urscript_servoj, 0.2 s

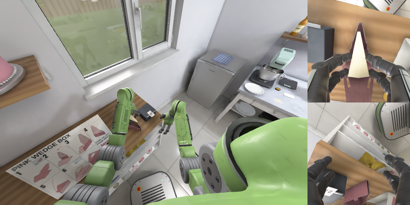R joints 14 -26 53 81 151 130 -32, 439 -206 938, 13 28 -95, -91 41 0, 105, tips 18 -61 147, 18 60 147, -18 60 147, -18 -61 147. L joints -23 16 32 65 118 146 90, 546 12 996, 5 4 -100, -59 81 1, 23, tips 18 19 146, 18 -20 146, -18 -28 146, -18 29 146. Torso joints 819. Base. Camera 107 -25 1661, 61 -20 -77, -31 -95 0
servoj([0.2380, -0.4581, 0.9208, 1.4191, 2.6367, 2.2746, -0.5524]) # right
rq_move(43) # right
set_thumb([0.018, -0.061, 0.147]) # right
set_index([0.018, 0.060, 0.147]) # right
set_middle([-0.018, 0.060, 0.147]) # right
set_ring([-0.018, -0.061, 0.147]) # right
servoj([-0.4089, 0.2862, 0.5604, 1.1363, 2.0557, 2.5495, 1.5660]) # left
rq_move(208) # left
set_thumb([0.018, 0.019, 0.146]) # left
set_index([0.018, -0.020, 0.146]) # left
set_middle([-0.018, -0.028, 0.146]) # left
set_ring([-0.018, 0.029, 0.146]) # left
set_torso([0.819])
set_base([0.000, 0.000, 0.0000])

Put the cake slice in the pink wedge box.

servoj([0.2377, -0.4572, 0.9205, 1.4182, 2.6367, 2.2744, -0.5520]) # right
set_middle([-0.018, 0.061, 0.147]) # right
servoj([-0.3965, 0.3109, 0.5165, 1.1340, 2.0935, 2.5024, 1.5921]) # left
rq_move(238) # left
set_thumb([0.018, 0.015, 0.144]) # left
set_index([0.018, -0.014, 0.144]) # left
set_middle([-0.018, -0.023, 0.145]) # left
set_ring([-0.018, 0.024, 0.145]) # left
set_base([0.000, 0.000, -0.0002])
